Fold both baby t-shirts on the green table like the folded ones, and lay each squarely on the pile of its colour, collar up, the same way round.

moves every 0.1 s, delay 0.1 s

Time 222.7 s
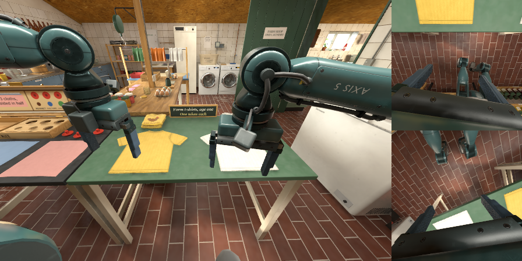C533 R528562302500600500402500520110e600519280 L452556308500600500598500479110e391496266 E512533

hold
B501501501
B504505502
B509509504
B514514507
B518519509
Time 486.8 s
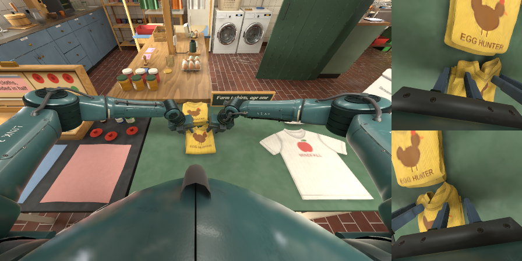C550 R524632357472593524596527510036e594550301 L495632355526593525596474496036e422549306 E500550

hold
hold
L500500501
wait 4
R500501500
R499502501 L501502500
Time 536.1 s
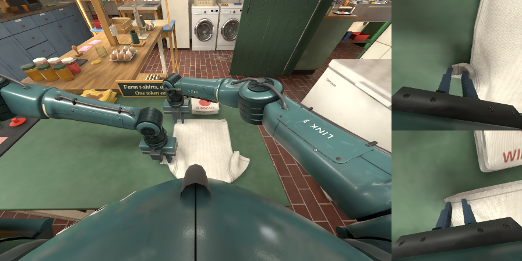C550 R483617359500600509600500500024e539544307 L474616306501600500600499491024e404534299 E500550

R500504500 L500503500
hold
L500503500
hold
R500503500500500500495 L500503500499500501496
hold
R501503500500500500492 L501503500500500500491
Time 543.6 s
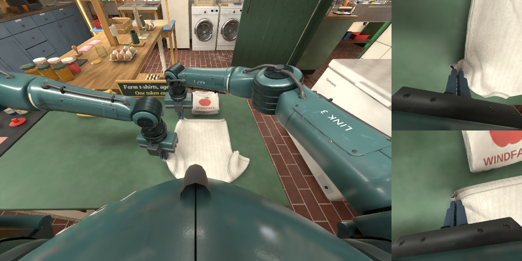C550 R487606358500600509600500500002e547536309 L476603304500600500597500476004e403528298 E500550

R508476497 L506473496499511500500
R508477497501499500500 L506473496499511500500
R508478497 L506473496500511500500e504484499
R508479497502500500500 L507474495500511500500e504483499
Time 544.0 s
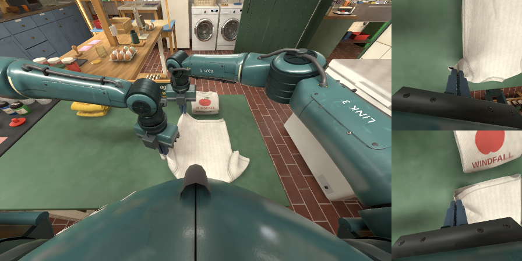C550 R491595357500599511600500501002e553530310 L478591303500600500592500460004e404521297 E500550

R508480497502500500500 L507475496500511500500
R507483498502500500500 L507479497500510500500
R504489498 L505486498500507500500
R503495499 L502493499500504500500
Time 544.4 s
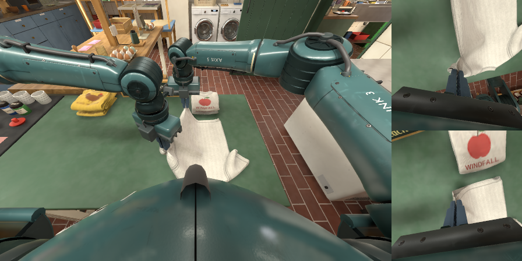C550 R493588356500599514600500501002e558525310 L480582301500600500586500448004e406516297 E500550

hold
hold
hold
hold
L500500500
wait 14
R499500500
R497503500 L497503500
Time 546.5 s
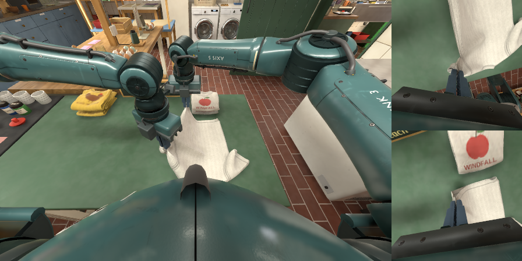C550 R494588356500599514600500501002e558525310 L481582301500600500585500447004e406516297 E500550

R495506501501500501500 L493507500500501500500
R493509501 L489512500
R491512501502500501500 L486515501500502500500
R489514501502501501500 L485517501
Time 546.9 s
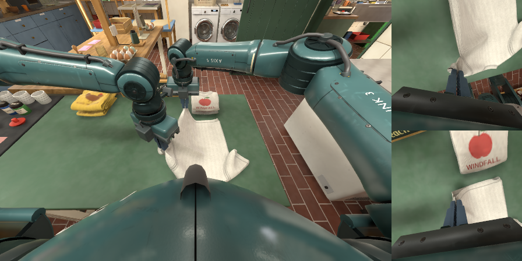C550 R491591356499599515600501501002e556527310 L477586301500600500584500446004e402519296 E500550

R489514501502501501500 L485518500500502500500
R488514502502500502500 L486518500
R488515502 L487518501500502500500
R488516501501500502500 L488519500
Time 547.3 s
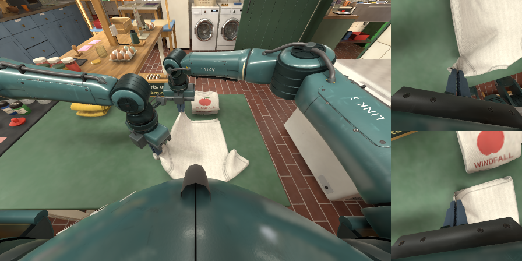C550 R486597357497598518600503500002e552531310 L471593302500600500583500444004e397524293 E500550

R488517502501500502500 L488519500500502500500e491507494
R488517502502500503500 L489520500500502500500
R487517502 L489520501500502501500
R487517501501500502500 L489519501
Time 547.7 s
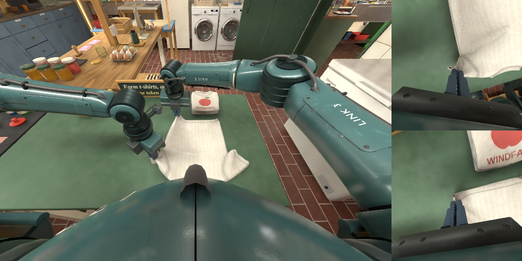C550 R481604358494598519600506500002e548536309 L466601302500600500581500442004e394528291 E500550

R487517501501499502500 L489519500
R490514501501499502500 L491515500
R493510500501500502500 L494511500
R497505501 L497506500
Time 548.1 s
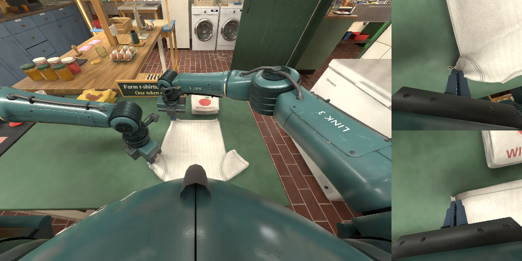C550 R476611358491598520600509501002e544540309 L462609302500600500581500442004e392531289 E500550

R499502500
R499500500
hold
L500499500
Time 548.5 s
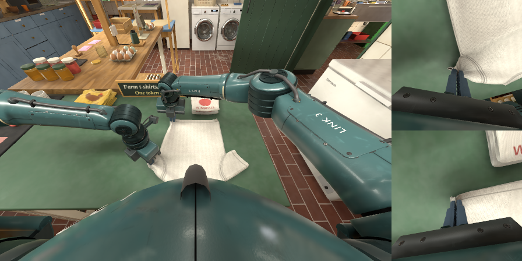C550 R476611358491597521600509501002e544540309 L462610302500600500581500442004e391532289 E500550

R501499500500500501500 L502496500500498501500
R502498500499500502500 L504492500499495502500
R503497501499499503500 L508487500498491503500
R503497501498499504500 L511484500498489503500
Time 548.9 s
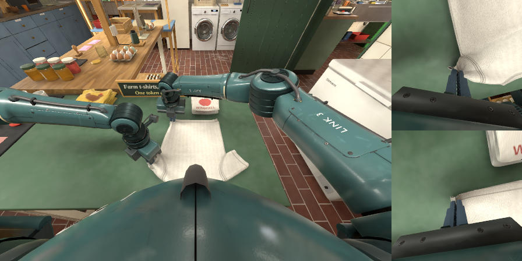C550 R476611358489597520599511501002e546540309 L463607302498600499584501446004e394530291 E500550

R503497500498499505500 L513484499498488504500
R504497500498500505500 L515486499498487504500e519489514
R504497500498500505500 L516487499499487505500
R504497500498499505500 L516488500499487505500
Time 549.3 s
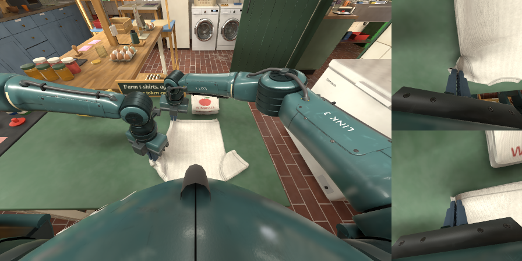C550 R478609358482597517598518501002e551540310 L469601302492600496592506462004e402525297 E500550

R503497500499499505500 L516489500499487504500
R504498500499500505500 L517490500500487504500
R504499499498500505500 L519491499500487504500
R504499500498499505500 L520492499500487504500
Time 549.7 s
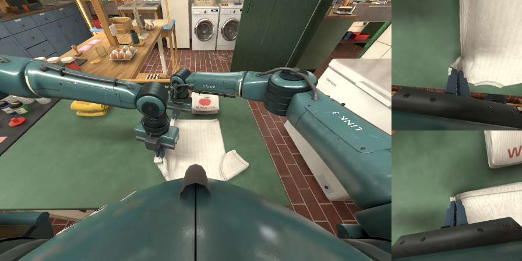C550 R479608358475596515597525502002e557541310 L476596301486599493597512481004e411523302 E500550

R504499500498499505500 L519494499499487504500
R505498500498499504500 L518496500500487504500
R505498500498499505500 L517499500500488504500
R505499500498499505500 L517501499501487505500
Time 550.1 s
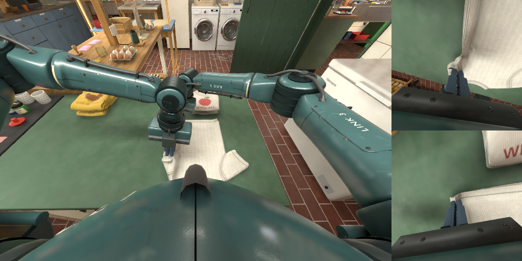C550 R481608358468594512595532502002e561542310 L484594301482598490598518500004e422522306 E500550

R505500500498500505500 L516503499501487505500
R506499500498500505500 L515505500501487505500
R506499500498499505500 L514506500501488504500
R506499500498499505500 L514506500501488505500e523499504
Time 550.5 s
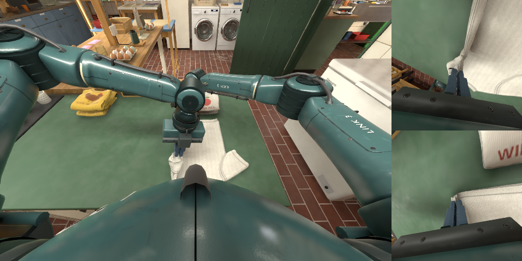C550 R484607358461592509592539502002e566545310 L490595301477596487595525518004e431522308 E500550

R505500500499500505500 L514507500501488505500
R505500500499500506500 L514507500501487505500
R505501500498499505500 L514508499501487505500
R505502501498499505500 L514509500502488506500
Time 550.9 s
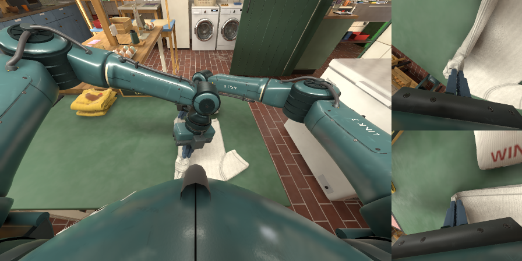C550 R486607358454588507589546501002e571547309 L496598301472595484588532536004e441523310 E500550

R504504500499500505500 L513511500502488506500
R505505500499500505500 L512512500502488505500
R503504500499499504500 L509510499502490504500
R502503501500500503500 L506507499501493503500
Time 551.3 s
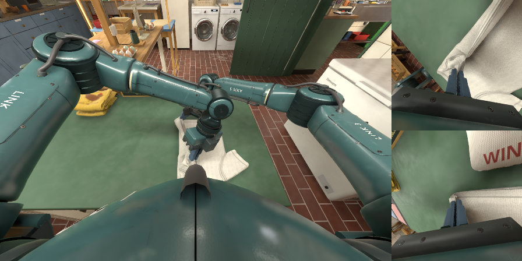C550 R488609358448585504585553501002e574550308 L502603301467593481577537551004e449526310 E500550

R501501500500500502500 L503504500
R500500500 L501501500
hold
hold
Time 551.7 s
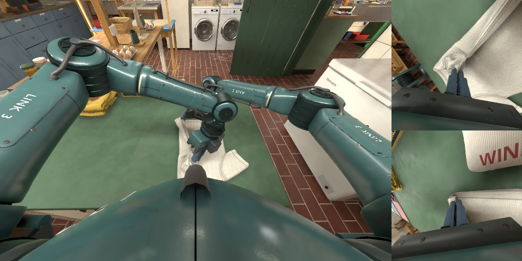C550 R488609358445584504584555501002e575551307 L503604301466592480574539555004e451527310 E500550

hold
R502500500 L500501500
R504501500500500501500 L500503500500499501500
R506501500500500502500 L499505500
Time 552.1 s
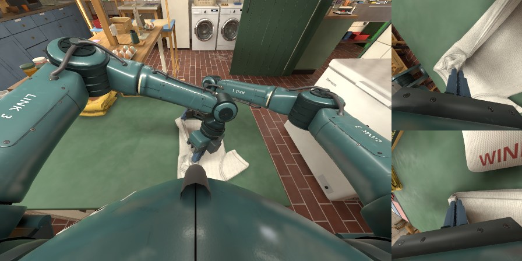C550 R489609358445584504584555501002e576551307 L503605301466592480574539555004e451527310 E500550

R508502500500500503500 L499506500499500501500
R509503501 L498507500499500502500
R508504501500500502500 L498507500
R506503500 L499506500500500501500
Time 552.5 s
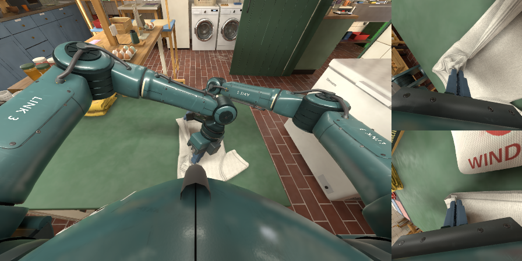C550 R492611358442582504582558501002e579553306 L502607301464591479573541555004e452529310 E500550

R504503500500500501500 L499504500499500501500
L499502500
R501501500
L500500500
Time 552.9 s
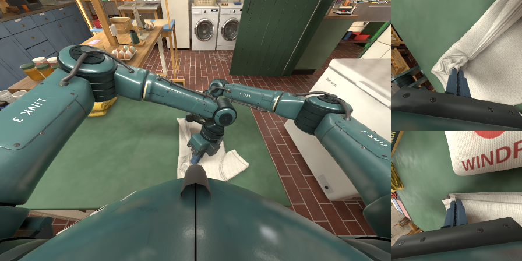C550 R493611358442581504581558501002e580554306 L502608301463591479573542554004e452530310 E500550

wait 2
L500499501501500500500
L500497503
L500494506502500500500
L500492509503500500500
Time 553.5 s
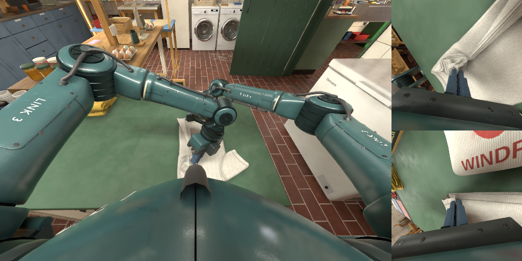C550 R493611358442581504581558501002e580554306 L502608302463591480573542554004e452529310 E500550

L501493511504501500500
L503497513504501500500
L505501512504501500500
L506505510
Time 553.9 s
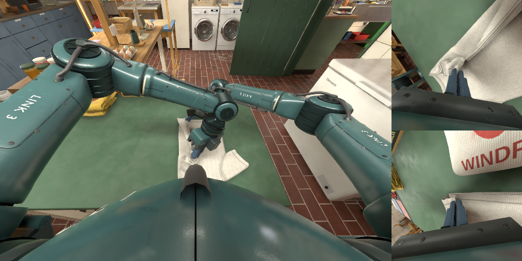C550 R493611358442581504581558501002e580554306 L503605306463592485573539556004e453528310 E500550

L506507506
L505507503
L503504501
L501502500
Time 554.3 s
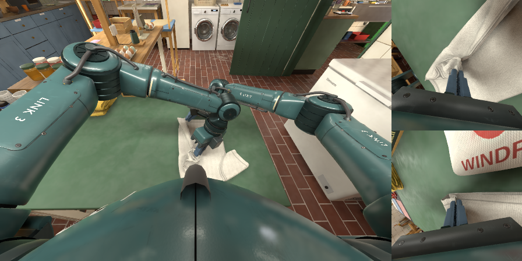C550 R493611358442581504581558501002e580554305 L505608309463592486574538556004e456529310 E500550

hold
hold
hold
L498497498501500499500
L495495496
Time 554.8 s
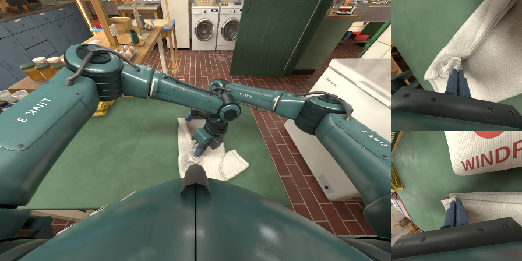C550 R493611358442581504581558501002e580554305 L505608309463592486574538556004e455529310 E500550

L492492493500501498500e489489500
L490491492500502497500
L488491491500502496500
L487492491500503496500
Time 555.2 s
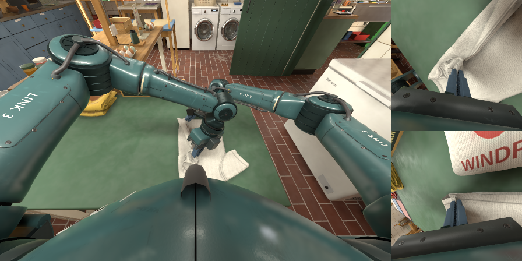C550 R493611358442581504581558501002e580554306 L502605306467594488576534555004e449525310 E500550

L487493492500504496500
L487493492500505495500
L486494492500506495500
L485495493500506494500
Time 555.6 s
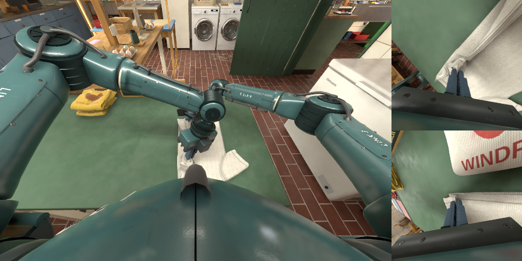C550 R493611358442581504581558501002e580554306 L496602302473596490582529550004e439522309 E500550

L485497493500506494500
L485498494501507494500
L484499495501507494500
L484500496501507494500
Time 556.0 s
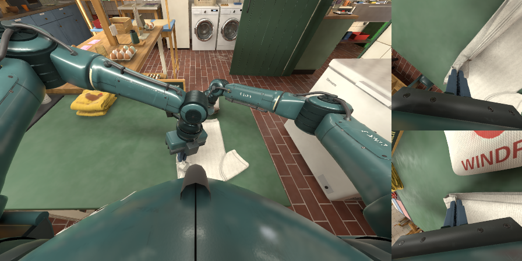C550 R493611358442581504581558501002e580554305 L489600299481598493589520541004e428521307 E500550

L487500497500506495500
L492500498500504496500
L496500499500502498500
hold
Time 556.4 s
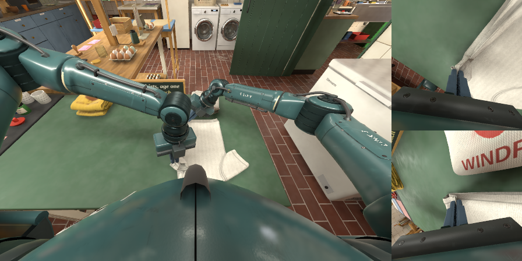C550 R493611358442581504581558501002e580554306 L485600298487599495593514535004e420521305 E500550

hold
hold
L500500500
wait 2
R499499500 L498500500500502500500
R497498500500500499500 L495500500500505499500
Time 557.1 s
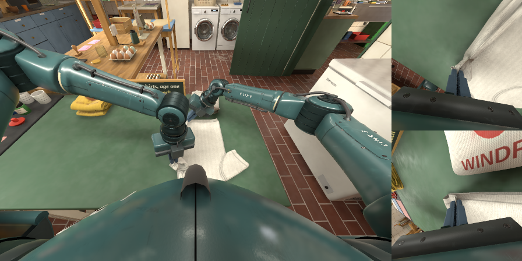C550 R493611358442581504581558501002e580554306 L484600298487599495593514534004e420521305 E500550

R495497500500500497500 L491500500500508498500
R494496500500500496500 L488501501500511497500
R494496500500500496500 L487501501500513496500e483499492
R494496501500500496500 L487501501500513496500
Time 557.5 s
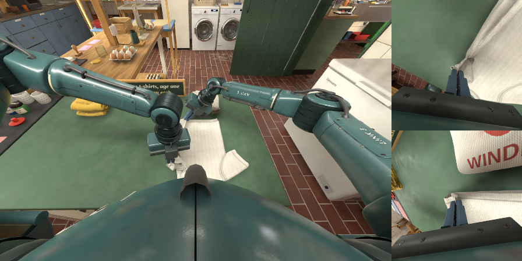C550 R491610358445583504584555501002e577551307 L480601298490599496597511521004e414521303 E500550

R493497500500500496500 L487502501500513497500
R493498500500500496500 L487503500500513497500
R493498500501501496500 L488502501500513497500
R494499500502501495500 L488502501500513498500
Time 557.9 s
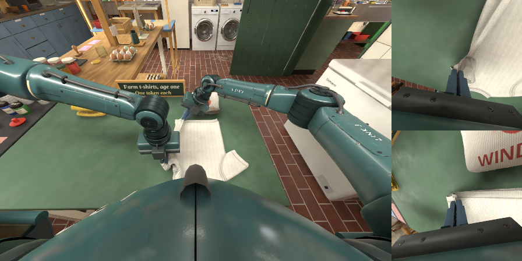C550 R488609358450587504587550501002e573549308 L475602299494600498600506502004e406523299 E500550

R493499500502501495500 L488504502500513498500
R493499501502501494500 L487506502500513498500
R493499501502501494500 L487507502500513498500
R493500500503501494500 L488507502501513499500
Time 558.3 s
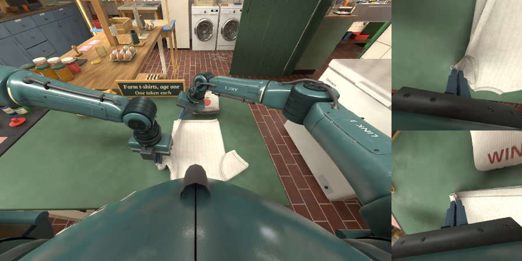C550 R485609358457590507590543501002e568546309 L470604300497600499599502483004e399525295 E500550

R493500500503501494500 L489507502501513499500
R493500499503500494500 L490508502500514498500
R492501499502500493500 L491509502500514499500e493502494
R492501500502501493500 L490510502500513500500e494501495
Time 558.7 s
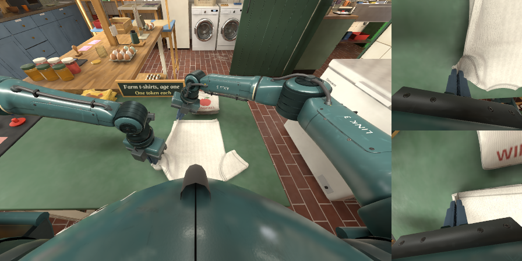C550 R482609358465593511594534502002e562543310 L465607301500600500593500464004e395526291 E500550

R491502500503501492500 L490511502500513500500
R491503500503501492500 L491512502500513500500
R492504500503501493500 L494511502500511500500
R495503501502501495500 L496508502500509500500
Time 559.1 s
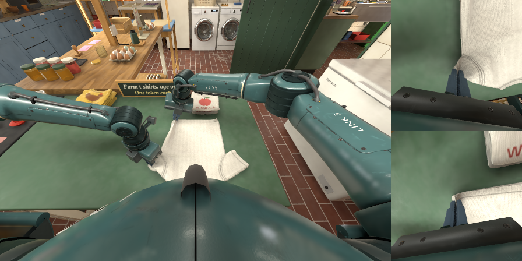C550 R479610358477596515597523502002e553541310 L462612301500600500585500447004e393528290 E500550

R497502500501501497500 L498504501500505500500
R499501500 L499502500500502500500
hold
L500500500
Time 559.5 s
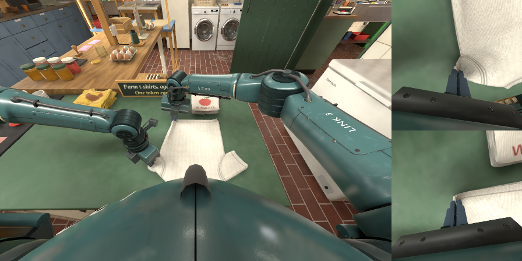C550 R477610358480597517598520501002e551541310 L461613302500600500581500441004e393529290 E500550

hold
L500499500
L501498500502500502500
L502496499503500505500
L503494499505500508500
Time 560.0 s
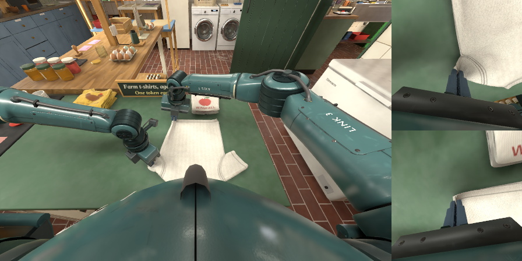C550 R477610358480597517598520501002e551541310 L461613302498600502581503441004e394528291 E500550

L504492499506500509500
L504492499507500510500
L504493499507500510500
L504494499507501509500
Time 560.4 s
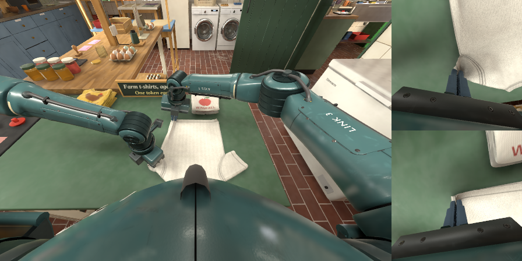C550 R477610358480597517598520501002e551541310 L462610301485598511580519443004e403525297 E500550

L503494499507501509500
L502494498507500510500e528492514
L503495498506500509500
L502496499505500507500
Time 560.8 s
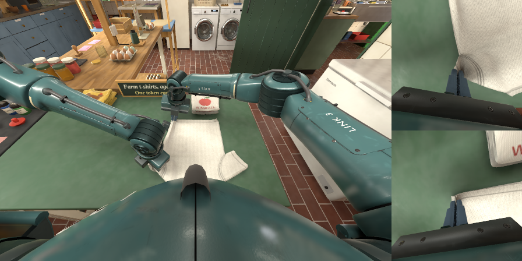C550 R477610358480597517598520501002e551541310 L464607301472594521576535445003e414522303 E500550

L501497499503500505500
hold
L501500500500500501500
hold
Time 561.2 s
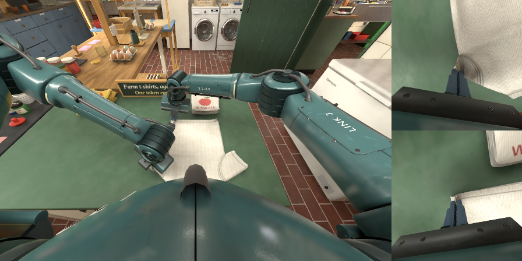C550 R477610358480597517598520501002e551541310 L464606301466591525573542446003e418522305 E500550

L500500500
hold
L500500500500500500510
L500500500500500500505
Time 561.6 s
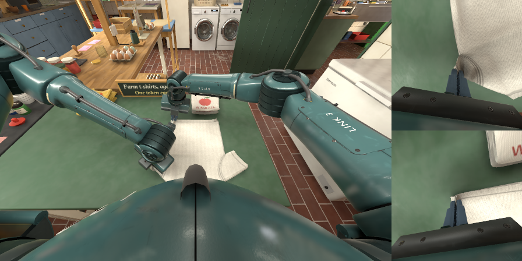C550 R477610358480597517598520501002e551541310 L464606301466591525573542446009e418522305 E500550

L500500500500500500513
hold
L499499501499500498500
L498496502497500495500
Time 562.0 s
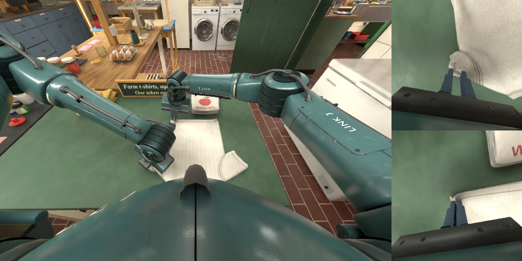C550 R477610358480597517598520501002e551541310 L464606301467591524574541446022e417522304 E500550

L496493502495500492500
L495489502493500490500
L494487504492500489506
L493489505492500489500
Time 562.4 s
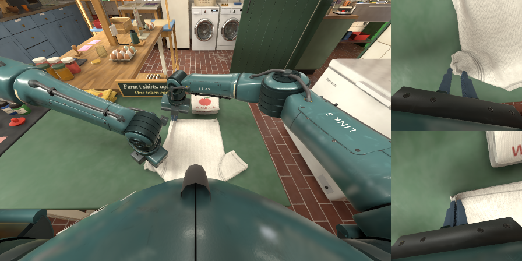C550 R477610358480597517598520501002e551541310 L462602302480597515578525443027e404520297 E500550

L492493505492500489500
L491496506492500489500
L490497506493500490500
L491498505495500492500
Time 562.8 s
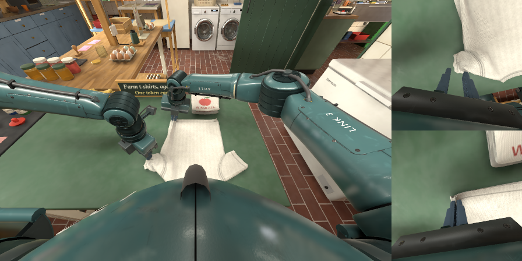C550 R477610358480597517598520501002e551541310 L459599304495600504581506441028e391522287 E500550

L494499504496500494500
hold
hold
L500500500
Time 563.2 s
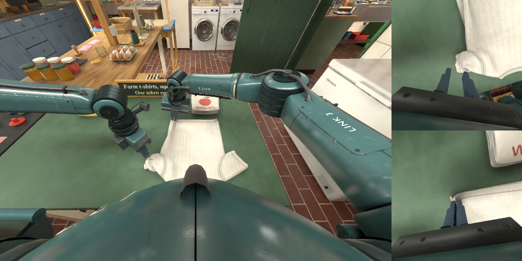C550 R477610358480597517598520501002e551541310 L457599305500600500581500441028e388523283 E500550

hold
L500501500500499500500
L501504499500497500500
L502509497500495500500
L503513496500492500500
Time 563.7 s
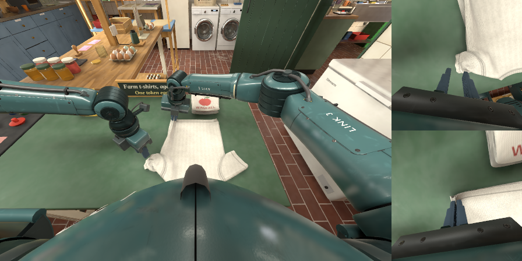C550 R477610358480597517598520501002e551541310 L457601305500600500583500444028e388524284 E500550

L504515495500490500494e507503507
L504515496500490500500
L503516497500491500500
L503518497500492500500
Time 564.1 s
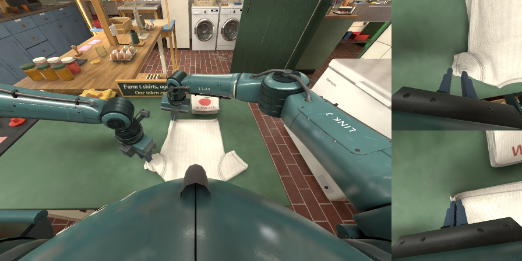C550 R477610358480597517598520501002e551541310 L459608303500600500590500457022e390526287 E500550

L502518497500495500500
L502514498500497500500
L501509499500498500500
L500505500
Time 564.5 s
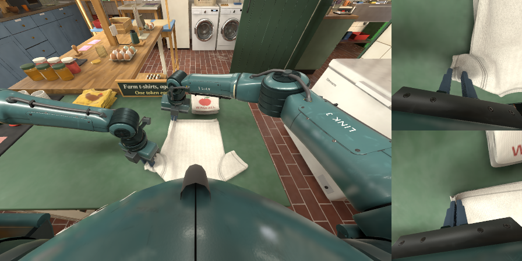C550 R477610358480597517598520501002e551541310 L460614302500600500593500462022e392529289 E500550

hold
hold
hold
L500502500
L500504500
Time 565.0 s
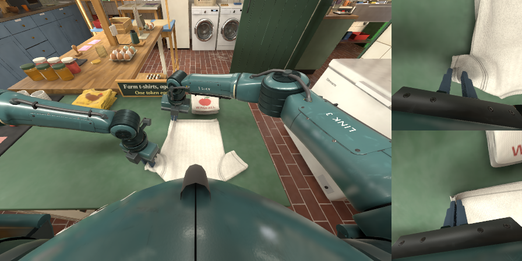C550 R477610358480597517598520501002e551541310 L460614302500600500593500462022e392530289 E500550

L500505500
hold
L500502500
L500503500
